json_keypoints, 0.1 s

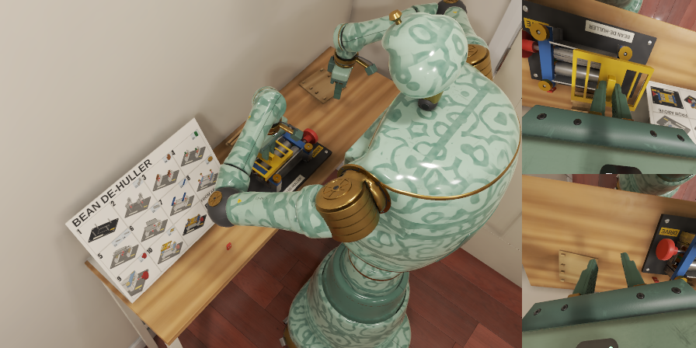R 372 -270 140, 0 0 -100, -34 94 0, 40. L 387 58 131, -1 1 -100, 0 100 1, 11. Base. Camera -138 708 1286, 36 -42 -83, -76 -65 0
{"right": {"points": [371.9, -269.2, 259.9, 382.3, -298.0, 140.0, 361.6, -241.4, 139.8]}, "left": {"points": [388.3, 56.9, 251.5, 386.9, 73.4, 131.6, 386.8, 42.1, 131.4]}, "base": [0.0, 0.0, 0.000]}

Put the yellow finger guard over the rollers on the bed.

{"right": {"points": [371.6, -269.1, 260.0, 381.9, -297.8, 140.1, 361.2, -241.2, 139.9]}, "left": {"points": [394.8, 14.7, 241.1, 393.8, 28.8, 121.1, 393.8, 0.4, 121.1]}, "base": [0.0, 0.1, 0.000]}
